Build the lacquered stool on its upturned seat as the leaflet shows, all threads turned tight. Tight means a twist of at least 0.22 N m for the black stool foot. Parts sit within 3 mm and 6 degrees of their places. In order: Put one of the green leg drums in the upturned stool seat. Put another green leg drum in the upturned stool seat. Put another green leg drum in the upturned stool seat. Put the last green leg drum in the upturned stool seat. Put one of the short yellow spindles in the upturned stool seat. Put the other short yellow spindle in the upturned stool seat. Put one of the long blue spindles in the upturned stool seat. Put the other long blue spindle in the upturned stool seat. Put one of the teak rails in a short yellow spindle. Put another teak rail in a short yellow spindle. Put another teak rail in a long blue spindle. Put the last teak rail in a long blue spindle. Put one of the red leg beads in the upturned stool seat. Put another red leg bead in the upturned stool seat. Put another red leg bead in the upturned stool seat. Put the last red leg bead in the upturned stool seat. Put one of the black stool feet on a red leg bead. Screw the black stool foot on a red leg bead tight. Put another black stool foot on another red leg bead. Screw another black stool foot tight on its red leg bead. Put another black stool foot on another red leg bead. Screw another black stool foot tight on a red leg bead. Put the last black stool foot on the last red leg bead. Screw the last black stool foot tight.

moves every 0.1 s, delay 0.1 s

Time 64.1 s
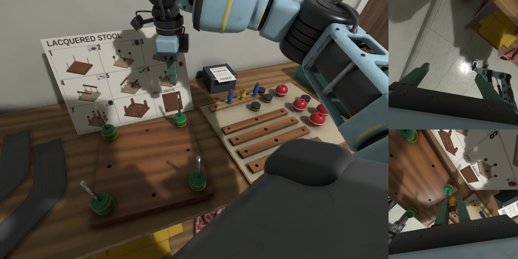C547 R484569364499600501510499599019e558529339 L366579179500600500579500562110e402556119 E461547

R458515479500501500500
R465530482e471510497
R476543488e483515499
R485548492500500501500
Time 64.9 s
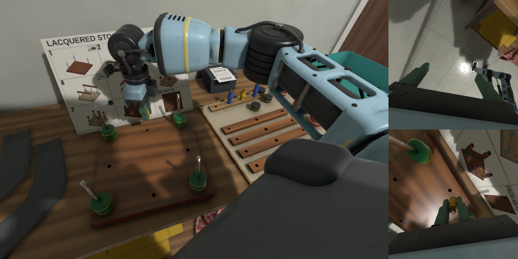C547 R463596354499600500511500599019e540539338 L366579179500600500579500562110e402556119 E461547

R500510500
hold
hold
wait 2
R496504497
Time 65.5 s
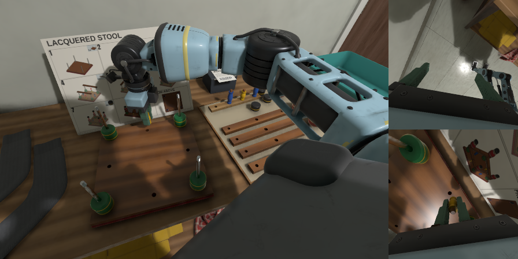C547 R463600354499600501511499599019e540542338 L366579179500600500579500562110e402556119 E461547

R492509494
R493512495
R497512498500500501500
R500512500
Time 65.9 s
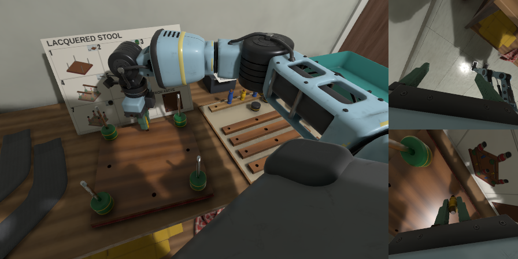C547 R461604352499600501511500599019e538544338 L366579179500600500579500562110e402556119 E461547

R501510500
R500507500
hold
hold
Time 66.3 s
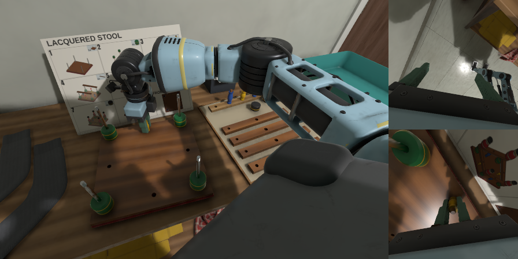C547 R461607352498600501511500599019e538546338 L366579179500600500579500562110e402556119 E461547

R500500500500500500515
hold
hold
R500500500
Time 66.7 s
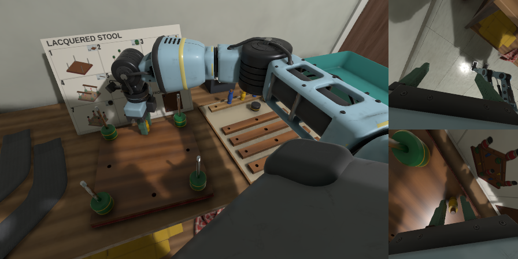C547 R461607352498600501511500599034e538546338 L366579179500600500579500562110e402556119 E461547

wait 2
R500488500
R500475500
R501461501
R503453501
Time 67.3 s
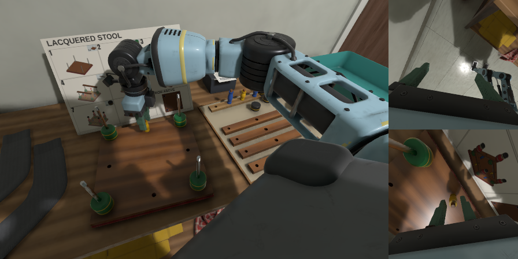C547 R461600352498600501511500599034e538543338 L366579179500600500579500562110e402556119 E461547

R509450505500501500500
R517453508500503499503
R528461514500505499500e523479503
R537471518499506500500
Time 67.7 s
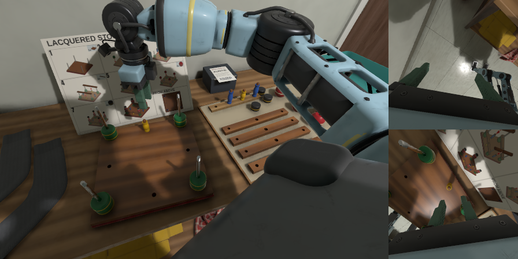C547 R466579354499600501514499599037e541534338 L366579179500600500579500562110e402556119 E461547

R544483522499508500500
R547491523500510500500
R548498523500510499500
R547501523500510499500
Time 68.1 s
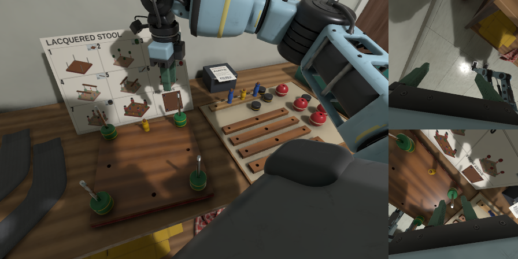C547 R486572363498600501527500596037e557530339 L366579179500600500579500562110e402556119 E461547

R547504524500510500500
R548506524500510500500e536503496
R547507524500510500500e533503495
R546508523500511499500e530505494
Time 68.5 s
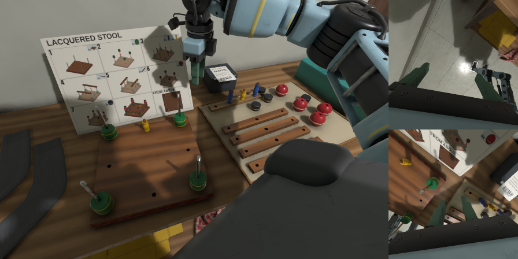C547 R509575375498600501543500590037e577533338 L366579179500600500579500562110e402556119 E461547

R547511523500511499500e528506493
R547511523500510500500
R546512523500510500500
R546514523500510500500
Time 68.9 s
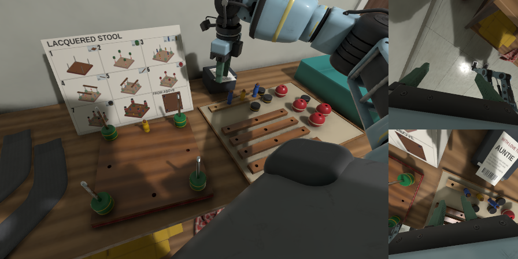C547 R529580385499600501557500582037e588536334 L366580179500600500579500562110e402556119 E461547

R544517522500508499500
R540522520500507499500
R531526516500505500500
R523527511500503500500
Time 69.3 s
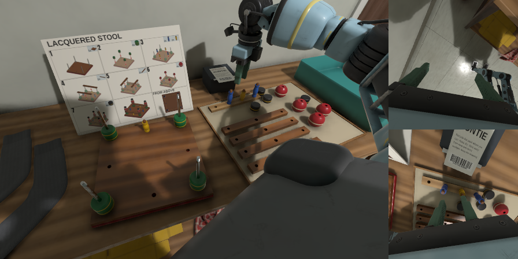C547 R547589393499600500565500576037e594539332 L366580179500600500579500562110e402556119 E461547

R513523506
R505517503
R501510501
hold
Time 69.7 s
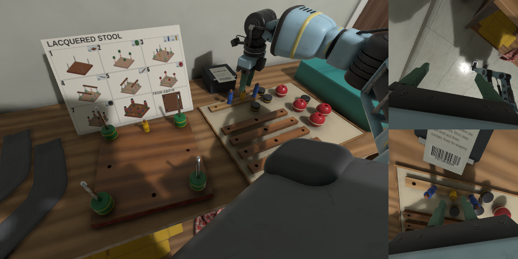C547 R550597395499600500566500575037e595542332 L366580179500600500579500562110e402556119 E461547

hold
hold
hold
R500509500
R500518499
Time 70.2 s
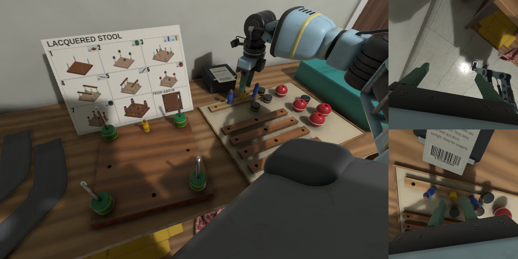C547 R550598395499600500566500575037e595542332 L366580179500600500579500562110e402556119 E461547

R500522499
R500519500
R500516500
R500511500e499499501
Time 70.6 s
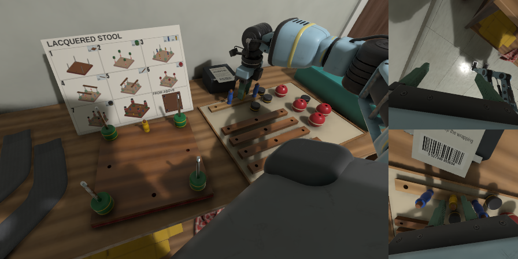C547 R550607395499600500566500575037e595545332 L366580179500600500579500562110e402556119 E461547

R500506500
hold
hold
R500500500500501500463
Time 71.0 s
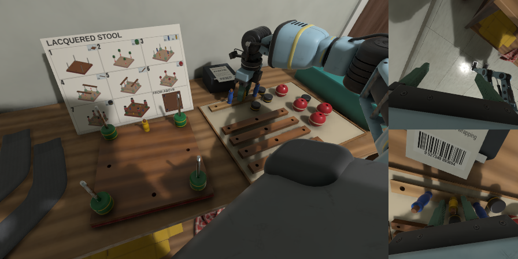C547 R550607395499600500566500575037e595543332 L366579179500600500579500562110e402556119 E461547

hold
hold
hold
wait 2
R500489500
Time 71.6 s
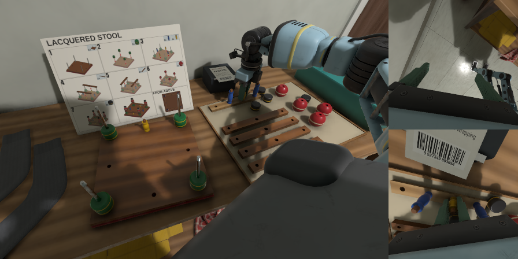C547 R550607395499600500566500575019e595543332 L366579179500600500579500562110e402556119 E461547

R500476499
R498463497
R495456493
R488458483500499500500
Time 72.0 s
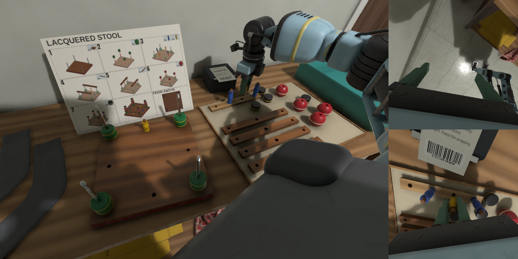C547 R550598394499600501567500575019e596541331 L366579179500600500579500562110e402556119 E461547

R480464473
R475478465
R471489461499499500500
R469498458
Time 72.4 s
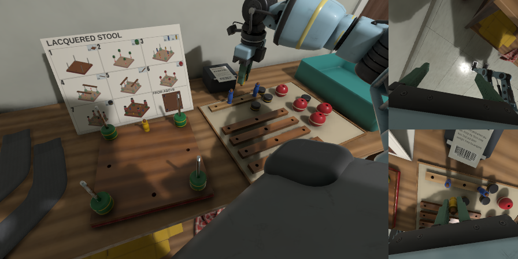C547 R541583381499600501566500575019e598538330 L366579179500600500579500562110e402556119 E461547

R469503458499499500500e499497501
R469508458499499500500
R469509458
R470511458499499500500
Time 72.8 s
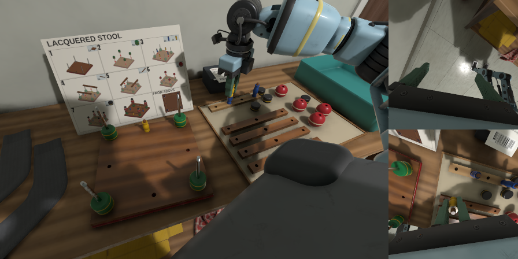C547 R528584366499600501565500576019e597537330 L366579179500600500579500562110e402556119 E461547

R469510458500498500500
R469509458
R469509458e478498509
R470510458499499500500e476496509
